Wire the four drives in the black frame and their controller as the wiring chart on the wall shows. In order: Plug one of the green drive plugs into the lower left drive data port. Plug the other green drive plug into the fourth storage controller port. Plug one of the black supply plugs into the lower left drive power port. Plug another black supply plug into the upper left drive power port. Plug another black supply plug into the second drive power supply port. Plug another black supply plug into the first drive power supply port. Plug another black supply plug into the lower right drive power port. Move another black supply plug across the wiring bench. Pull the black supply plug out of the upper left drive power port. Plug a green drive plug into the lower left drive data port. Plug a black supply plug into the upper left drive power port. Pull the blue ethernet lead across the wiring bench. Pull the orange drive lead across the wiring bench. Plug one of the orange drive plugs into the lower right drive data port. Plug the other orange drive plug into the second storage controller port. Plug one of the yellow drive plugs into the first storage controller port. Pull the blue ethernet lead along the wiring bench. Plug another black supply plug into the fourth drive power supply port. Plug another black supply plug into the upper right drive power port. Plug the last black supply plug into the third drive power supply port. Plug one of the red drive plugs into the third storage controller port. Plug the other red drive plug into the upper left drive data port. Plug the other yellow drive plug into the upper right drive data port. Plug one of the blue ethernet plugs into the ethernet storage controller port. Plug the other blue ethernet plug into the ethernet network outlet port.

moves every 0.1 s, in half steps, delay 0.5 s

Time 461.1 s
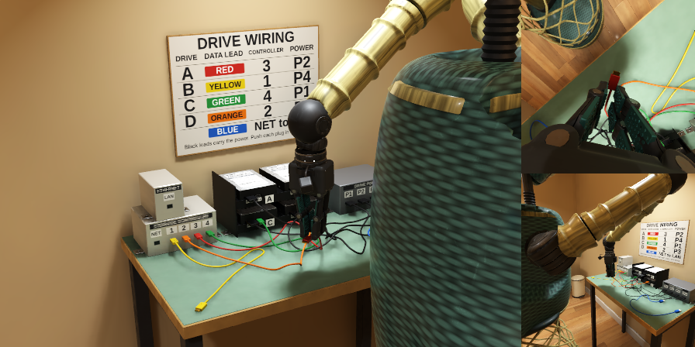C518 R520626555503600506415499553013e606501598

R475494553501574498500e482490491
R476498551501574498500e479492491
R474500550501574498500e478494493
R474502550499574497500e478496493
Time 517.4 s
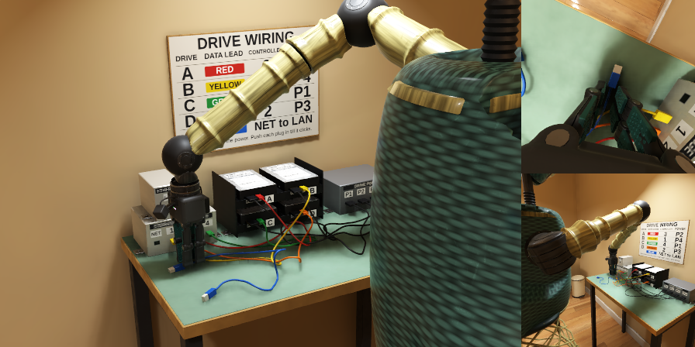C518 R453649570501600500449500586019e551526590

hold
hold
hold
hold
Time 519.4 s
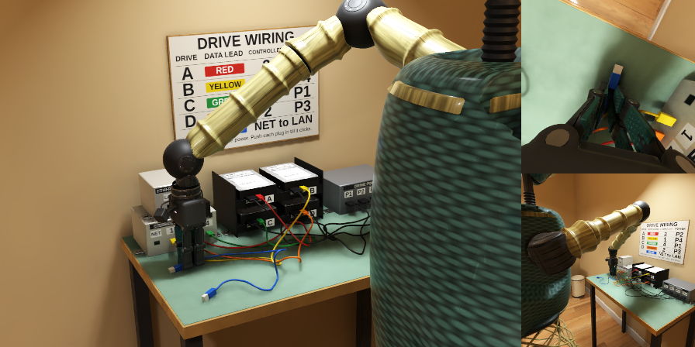C518 R453651570501600501450500587012e550526590

R487488487498572503500e481466466
R486494488501574503500e474464459
R485496490501574503500e472464455
R481500492502574504500e465468451
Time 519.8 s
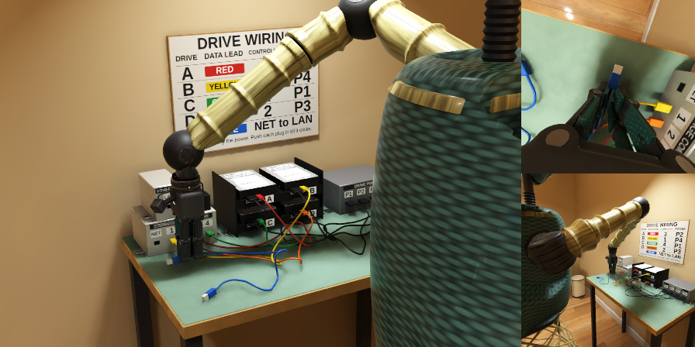C518 R453645568499600500467500595012e551520588

R478502497502574504500e462474449
R475506505503574502500e457480445
R471510512503572502500e456490447
R469512522503558502500e462502463
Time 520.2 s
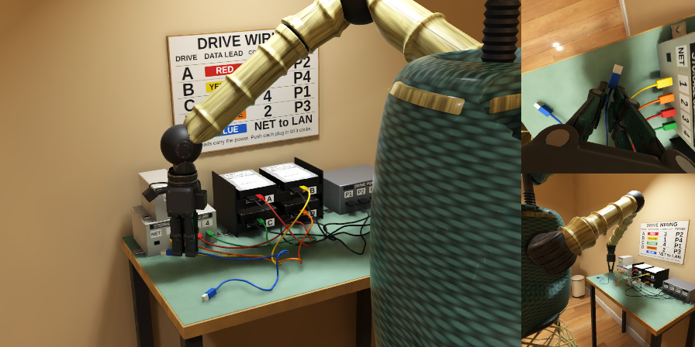C518 R451642565496600501522500598012e547512581

R470510531502542501500
R479506529502524501500
R487504520502510501500
R493502510
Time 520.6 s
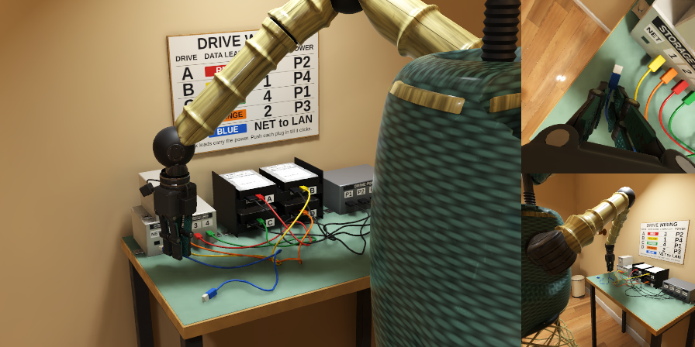C518 R446642565495600504571500571012e539506570

hold
R500500500500500500500
hold
hold
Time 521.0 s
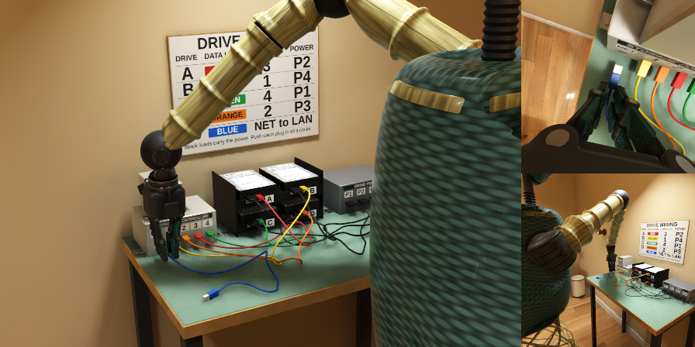C518 R440645571497600507590500544012e533508564

hold
hold
hold
R499498504
R496498509
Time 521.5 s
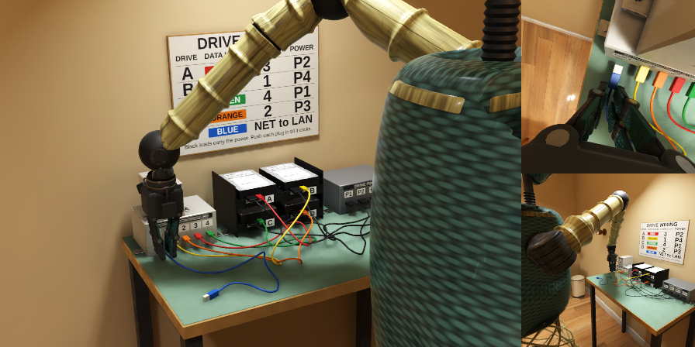C518 R439645572496600508590500543012e532509564

R496500509
R497502505
R497502505
R497502505
R498502506
R498500506
R497498508
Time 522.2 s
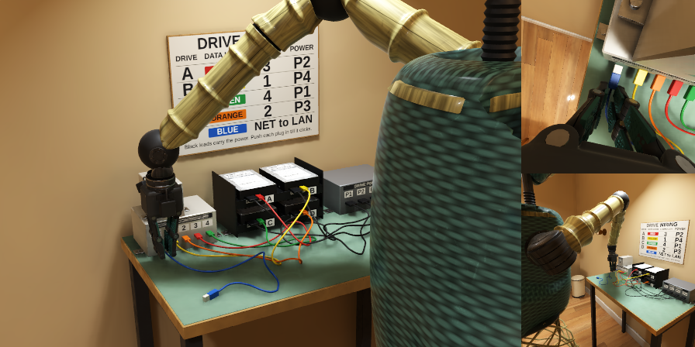C518 R438645573497600507590500543012e532510565

R496498509502502501500
hold
hold
hold
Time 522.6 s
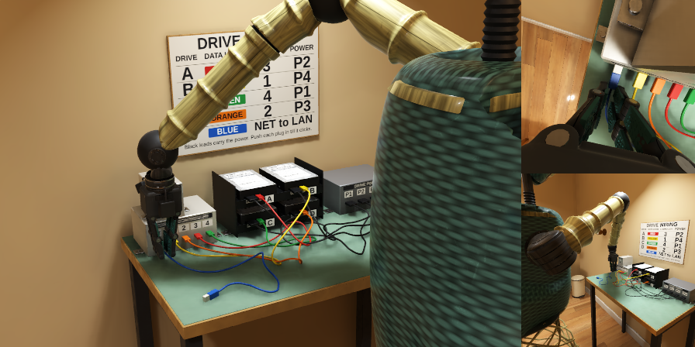C518 R438645574497600507590500543012e532511565

R499498509
R496498514
R495498516
R494498517
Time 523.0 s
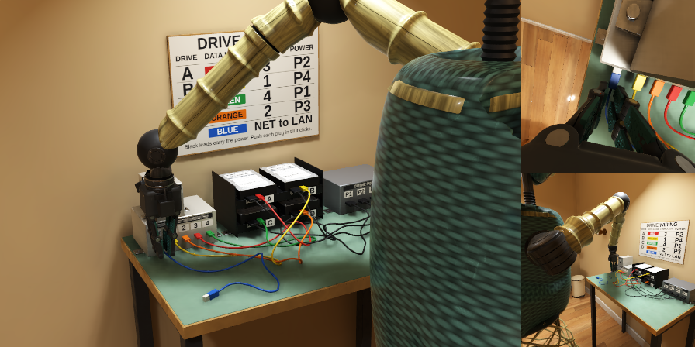C518 R437645575496600508591500542012e532511566

R492498519
R492500519
hold
hold
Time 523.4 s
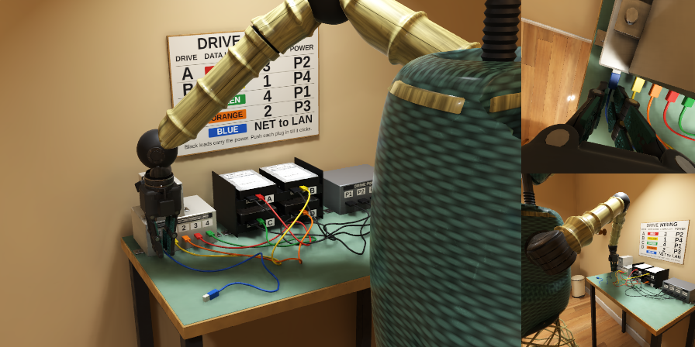C518 R437645576497600507591500543012e532511566

R500500507
R503500502502500501510
R502500501502500501506
hold
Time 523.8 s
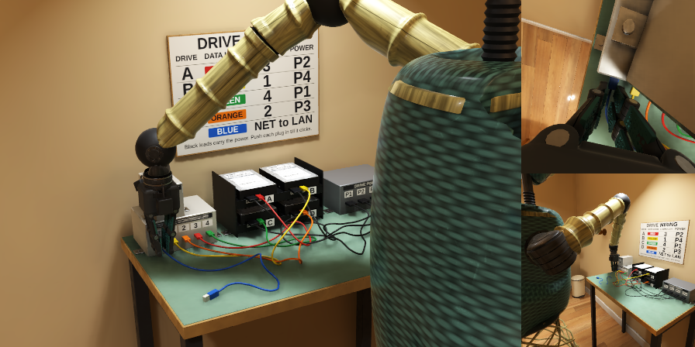C518 R436645577497600507591500542012e532512567

hold
R501496498e506502506
R501488498
R500482500
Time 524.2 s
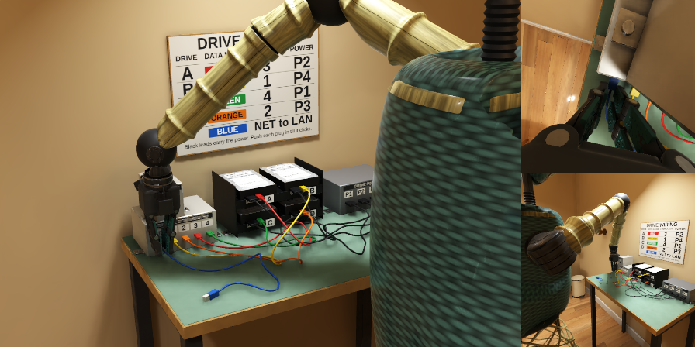C518 R436645577496600508590500543013e532512566

R500484500
R500494500
hold
hold
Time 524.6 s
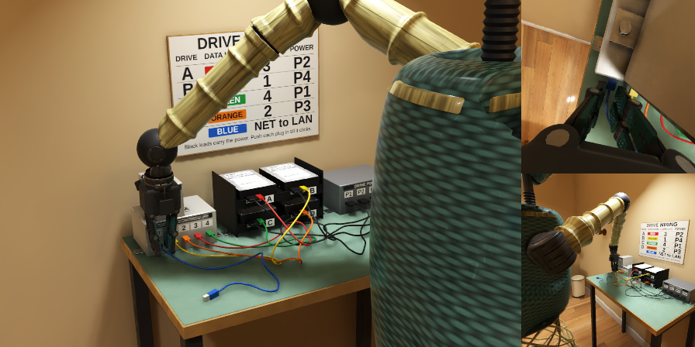C518 R437645578496600508591500542018e532512567

R511484483498492499500
R522470462498480499503
R538472446498458499503
R549488436497438498506e540482526
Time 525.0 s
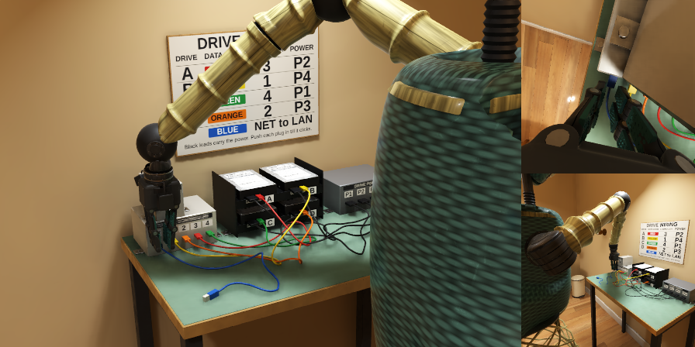C518 R437642577496600508591500542018e533510566

R548498441496426495500e543498540
R544502450496424495504
R542504454496424495500
R541504455497424493504e530518539
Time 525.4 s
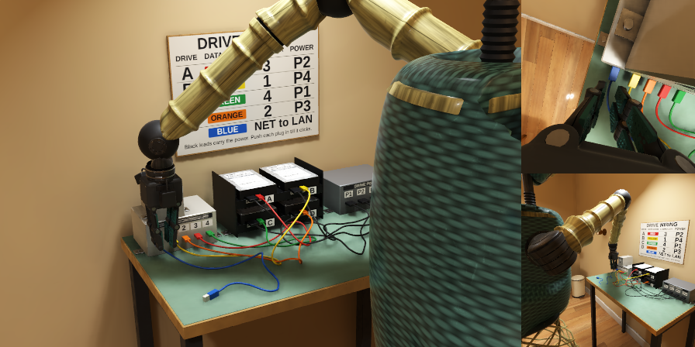C518 R439639574496600507587500549018e536507566

R542504458497424493500e526520536
R542506461499424494504e524518530
R542506458499424494500e518516524
R539506459501426496504e513516520
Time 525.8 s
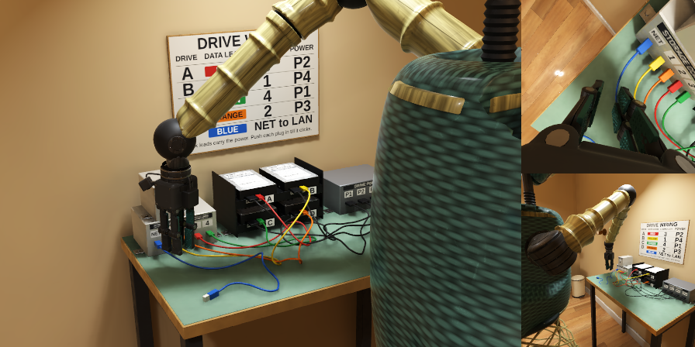C518 R449638562496600503552500585028e544504572

R540512461502426494500e508516517
R540518461502426494500e504516512
R534520467502436497500e499514509
R525520473502450497500e496512507
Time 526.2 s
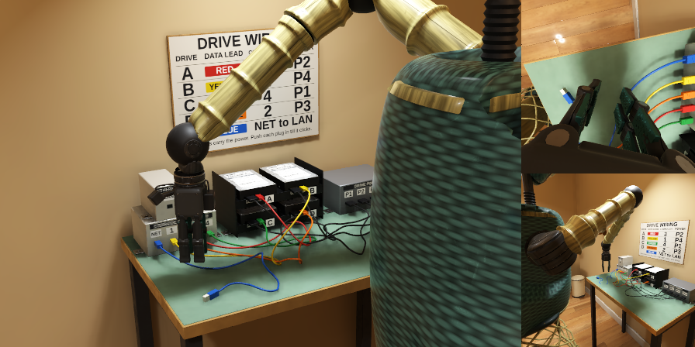C518 R458639552499600500497500600036e550507579

R518522480502466497500
R510522488501480498503
R505512496500490500500
hold
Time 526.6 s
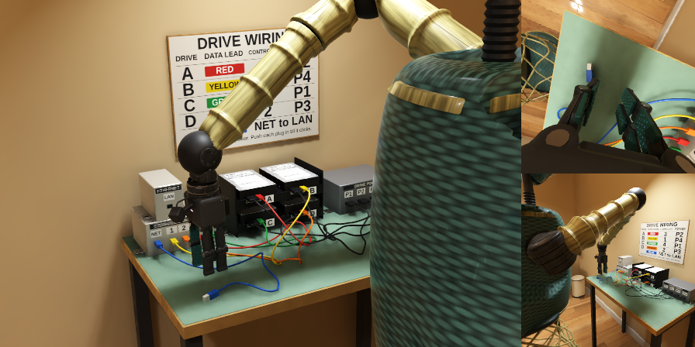C518 R467641544503600502444500583040e552511583

hold
hold
hold
hold
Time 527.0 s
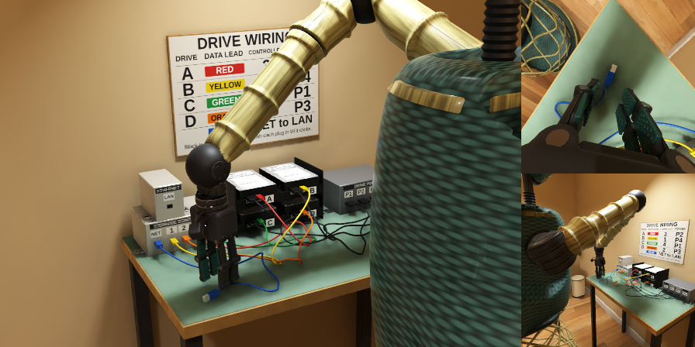C518 R471646539503600504423500564042e550513583

hold
hold
hold
R501502498496502502476
R504506498488508507500
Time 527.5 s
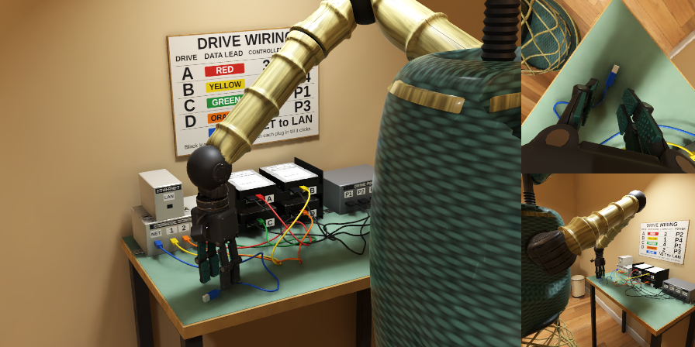C518 R471646539503600504422500563043e550513583

R507508497483512511500
R507508497483512511500
R508508495482510510500
R505508496485508509500e535530535
R503510499e517520518
R500512500
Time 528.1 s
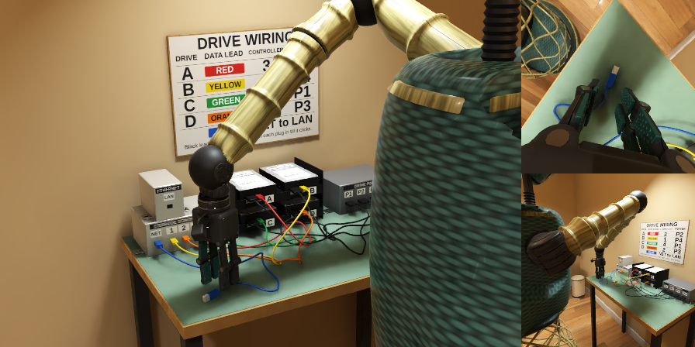C518 R471647539501600500424501565027e552514586

R499512497
R498510499
R500508500
R500500500
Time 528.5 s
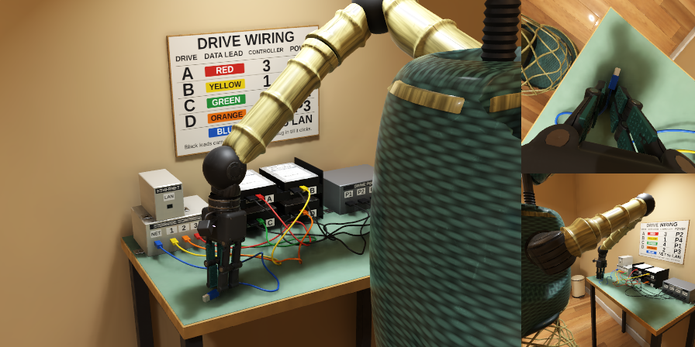C518 R473649538493599488429503570019e560520593

hold
hold
hold
hold
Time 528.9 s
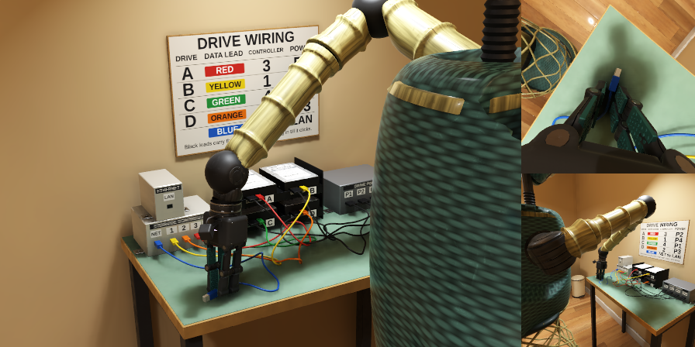C518 R473651538493599488429503571019e560521594

hold
R500500500500500500490
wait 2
R500498500
R500498500500500500495
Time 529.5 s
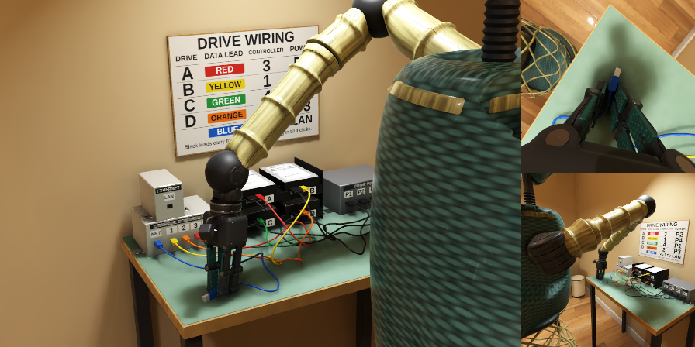C518 R473651538493599488429503571019e560521593

R500500500500500500495
R500500500500500500495
hold
hold
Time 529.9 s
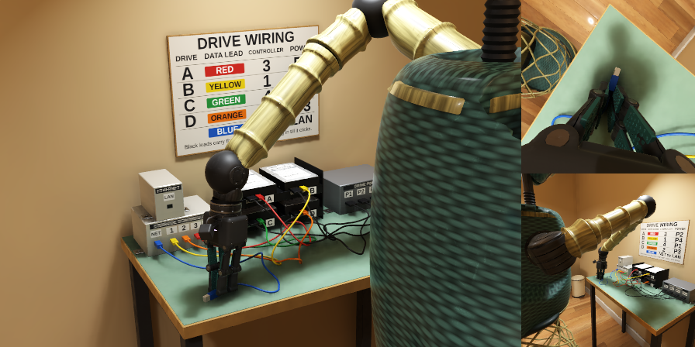C518 R473651538492599488429503571011e560521593

R501478498498510499500
R503452499498520499500
R502432501495534497500e530456494
R499426504492544497500e538458496
R497432512491550496500e538462496
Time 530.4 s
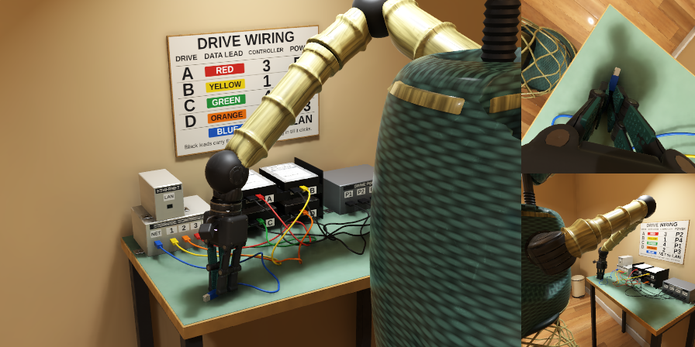C518 R473651538492599488429503571010e560521593

R494442513488550497500
R490454515487550498500
R489462517487550501500
R491466518486552503500e530476498
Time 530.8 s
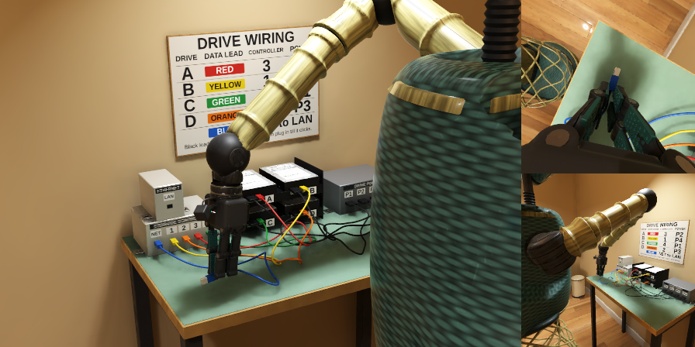C518 R473640539491599487444506583010e563514592

R491472518483550503500e531484504
R489476521482548505500e532490506
R486480522478548507500e534496510
R486484522476548511500e536500514
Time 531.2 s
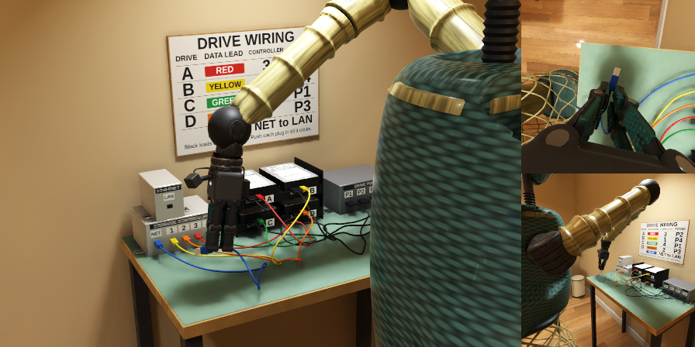C518 R472628542486598482480515597010e571507591

R486486522477546514500e538502515
R486492522475544517500
R483496522472544520500
R483498522473542523500
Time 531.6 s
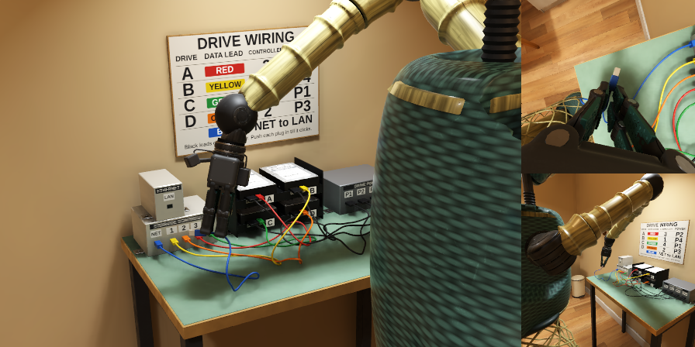C518 R469622546476594477515527595010e578502591

R483500522474542526500
R483502522474540529500
R483504522477536528500
R490504515485522519500
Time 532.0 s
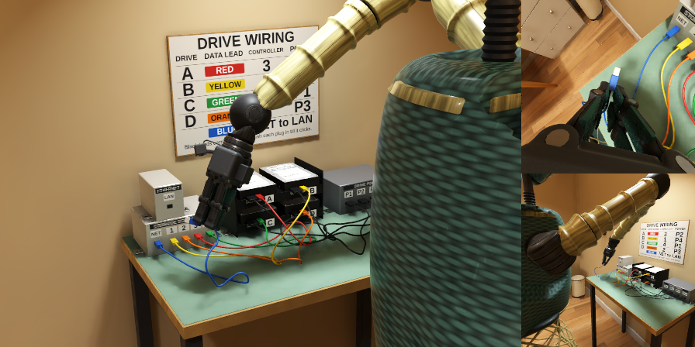C518 R466620551457586472542547578010e585503594

hold
hold
hold
R498500499
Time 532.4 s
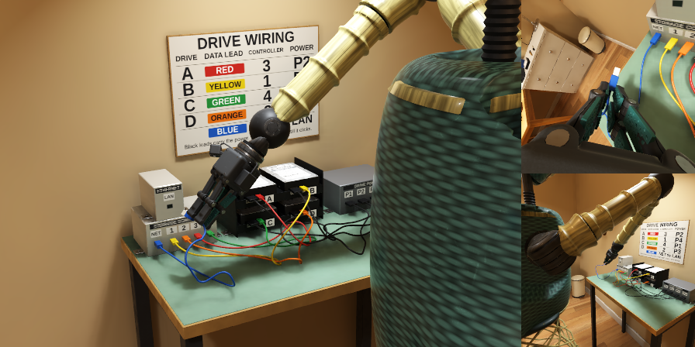C518 R462620556433570473551569552010e590503596

hold
R499500502499502502500
R492502509491512513500
R482506520480522527500
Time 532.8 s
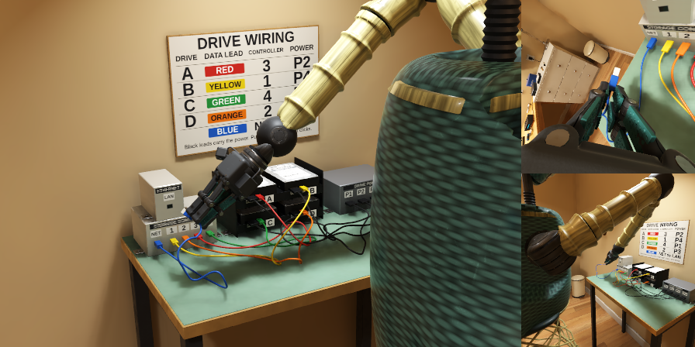C518 R461620557428564474550574545010e590504596

R481510528474526536500e519580548
R483512534472526539500e528602556
R482512531473522542500
R480512530476518544500
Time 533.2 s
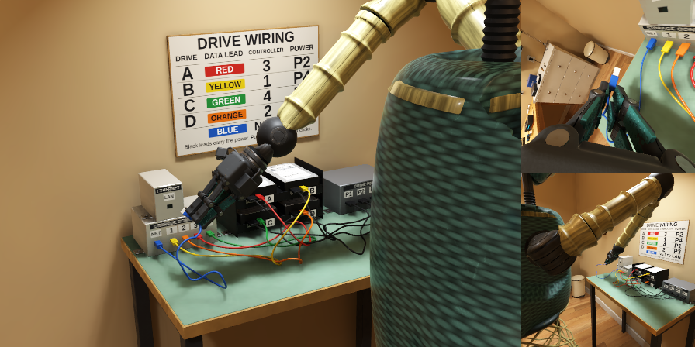C518 R461620558426563475549575544010e589504596

R485512531479514539500
R488512526483508534500
R492508516488504526500
R496506509491504518500
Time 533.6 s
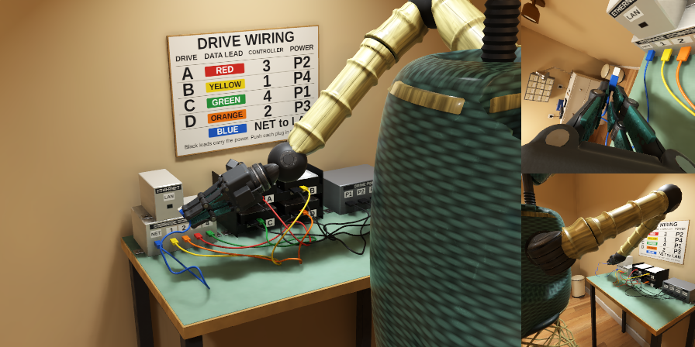C518 R457623563409538480534592520010e593518604

R498504506495502511500
R499502502
hold
hold
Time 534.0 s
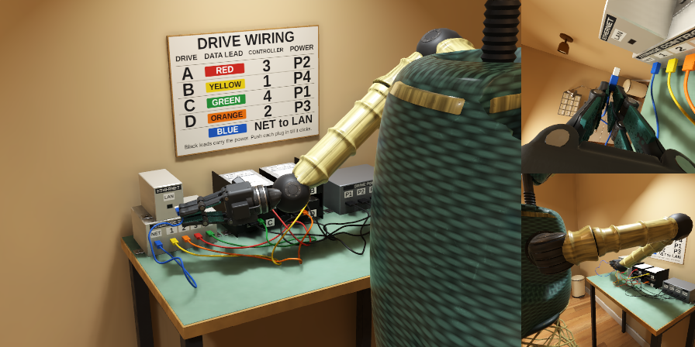C518 R454625569402510485510599505010e600548615

R495502508500498500500
R490506520500496500500
R487506523502496501500
R487506523502496501500
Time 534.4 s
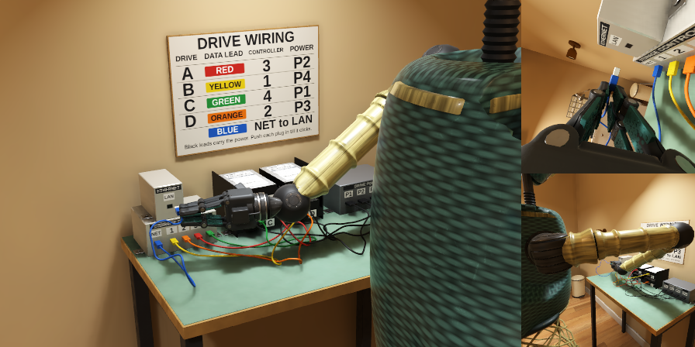C518 R453626570401503486503600501010e602557617

R487506523500496500500
R490506522500496500500
R493504514
hold
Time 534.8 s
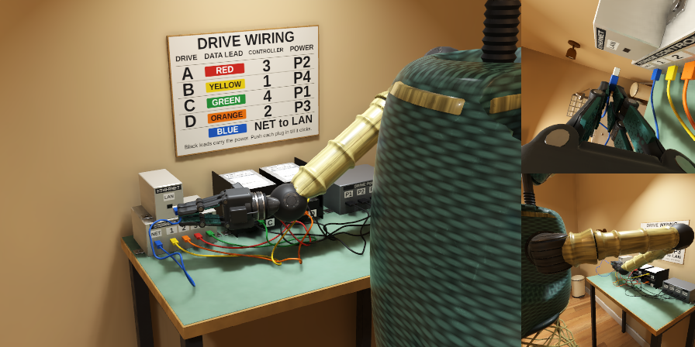C518 R452626573401503484503600502010e603558617

hold
hold
hold
R499500504501498498500
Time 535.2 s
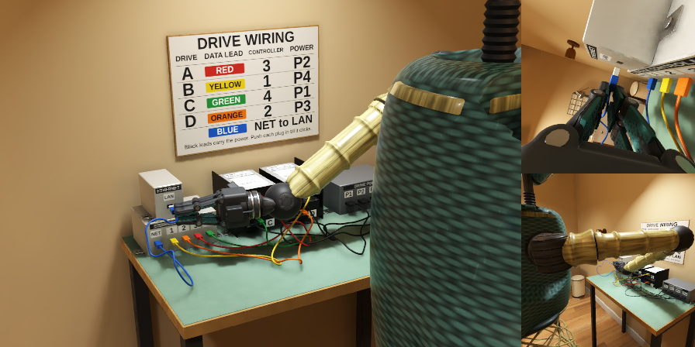C518 R449628578402503481502600502010e603561617

R497500508
R497498508
R498500503
hold
hold
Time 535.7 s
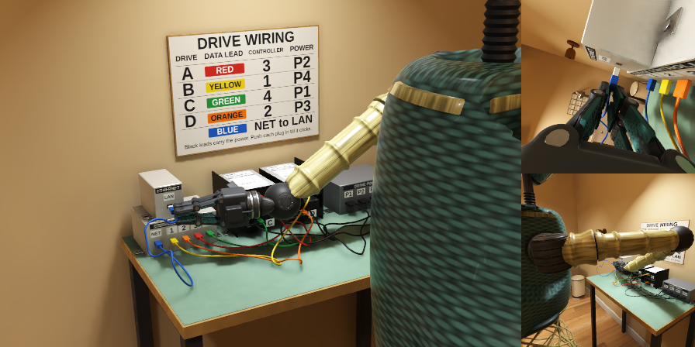C518 R449628578402503481502600502010e603561617

hold
R500498500
hold
R499498502
